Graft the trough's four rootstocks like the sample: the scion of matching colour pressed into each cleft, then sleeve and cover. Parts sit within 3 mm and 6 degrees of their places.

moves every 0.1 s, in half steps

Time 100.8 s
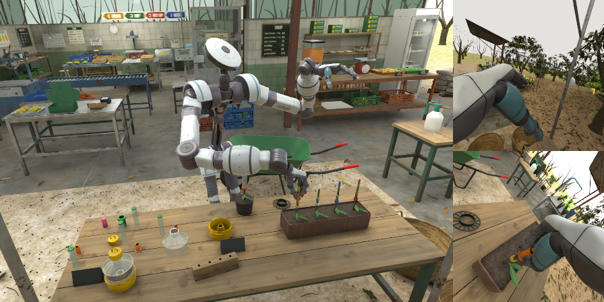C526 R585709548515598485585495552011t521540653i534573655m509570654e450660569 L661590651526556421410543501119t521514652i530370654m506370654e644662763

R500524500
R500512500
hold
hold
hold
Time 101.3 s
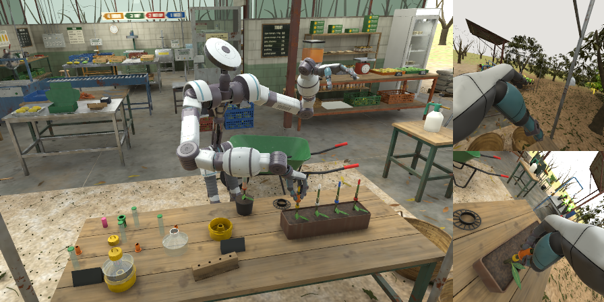C526 R586711548515598485585495552011t521540653i534573655m509570654e450662570 L661590651526556421410543501119t521514652i530370654m506370654e644662763

R500514500501500501500
R503528500501500504500
R503536500502500506500
R501528499t501508498i499495498m500497499
R499516499t500503499i500498499m500499499
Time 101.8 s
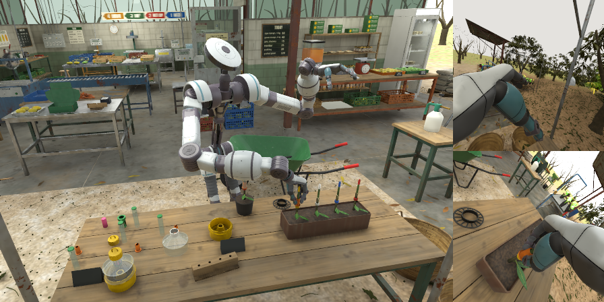C526 R586717548513598486585496552011t521540653i534573654m509570654e452664570 L661590651526556421410543501119t521514652i530370654m506370654e644662763

R500506500t500499500i500501500m500501500
hold
Rt500499500i500501500m500501500
R500502500t500499500i500501500m500501500
Rt500497500i500503500m500503500
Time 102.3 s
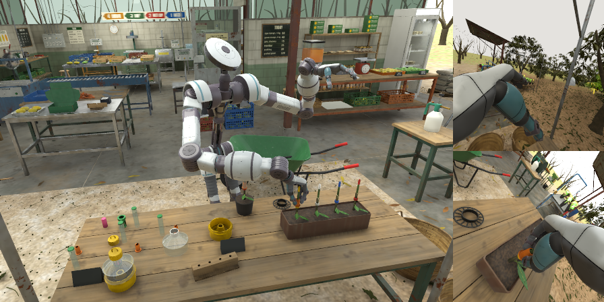C526 R586718548513598486585496552015t521538653i534575655m509572654e452664571 L661590651526556421410543501119t521514652i530370654m506370654e644662763

Rt500493500i500508500m500510500
Rt500491500i500510500m500513500
Rt500494500m500510500
Rt500499500
R501500501i500501500
hold
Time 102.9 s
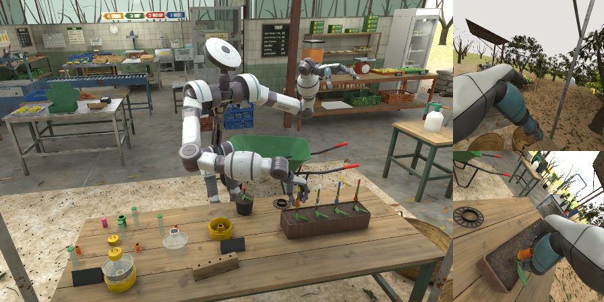C526 R586718548513598486585496552034t521531653i534585655m509585654e452664571 L661590651526556421410543501119t521514652i530370654m506370654e644662763

hold
hold
R500482500
R500462500
R500432500e497466487
R500414500e497456484
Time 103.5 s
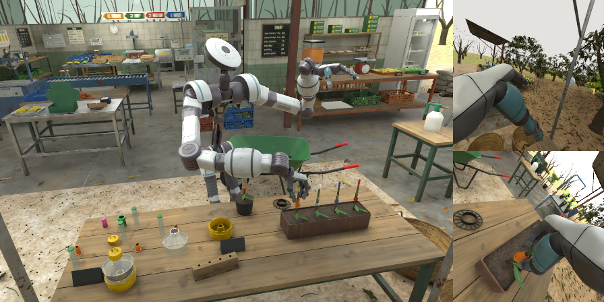C526 R586711548513598486585496552034t521531653i534585655m509585654e452661569 L661590651526556421410543501119t521514652i530370654m506370654e644662763

R499396499e498450483
R493398498501502501500
R470418497500510503500
R442448495499520501500
R413480489499528501500
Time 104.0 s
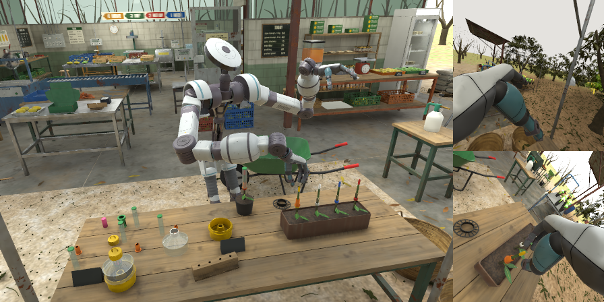C526 R580688548511598484589497546033t521531653i534585655m509585654e445651566 L662590652526556421410543501119t521514652i530370654m506370654e644662763

R396496488500532503500e389488504
R389504486500534503500e385486511
R392504486500534503500e386484516
R393506488499534501500
R393506488498534504500
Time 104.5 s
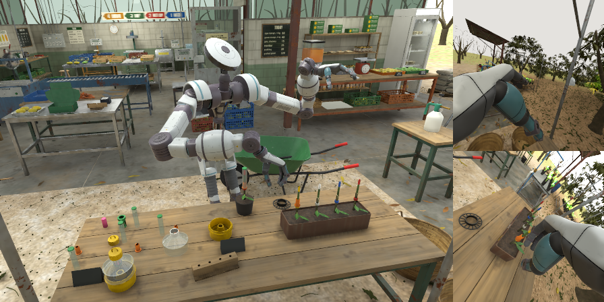C526 R552689544504598481599499516033t521531653i534585655m509585654e415647569 L661590651526556421410543501119t521514652i530370654m506370654e644662763

R392504486498534504500
R393504485500534503500
R392506486500534503500
R392504486498534504500e408472538
R392504486497534503500e412468543
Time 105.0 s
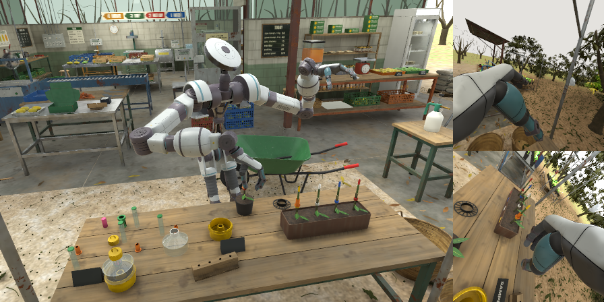C526 R525690541496598480599502488034t521531653i534585655m509585654e389642578 L661590651526556421410543501119t521514652i530370654m506370654e644662763

R395508486497532503500e419470545
R396512488498530504500
R397514487500530503500
R399516485500534503500
R399516485498536504500
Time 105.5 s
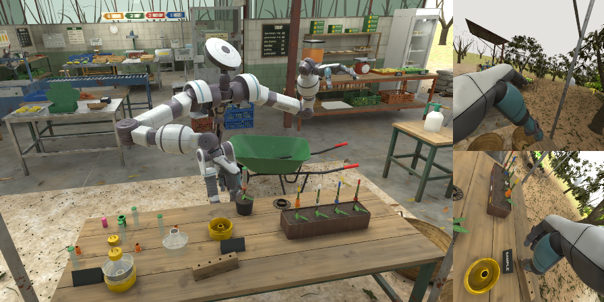C526 R495692537487597481590503457034t521531653i534585655m509585654e369635591 L661590651526556421410543501119t521514652i530370654m506370654e644662763

R397520487498536504500
R396522485498534504500
R395524486498534504500
R395524486497534503500
R396524485497534503500
